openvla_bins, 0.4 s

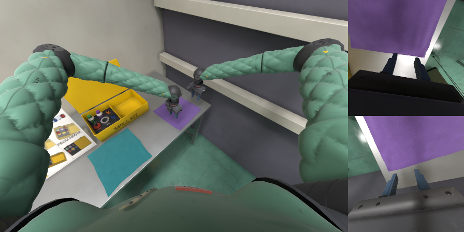R 174 -150 945, 0 61 79, -71 -56 43, 45. L -3 -8 834, 0 61 79, 71 56 -43, 45. Base. Head -5 52. Camera 753, 0 -61 -79

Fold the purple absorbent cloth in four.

95 100 150 128 128 128 105 92 102 148 128 128 128 105 128 128 128 128 128
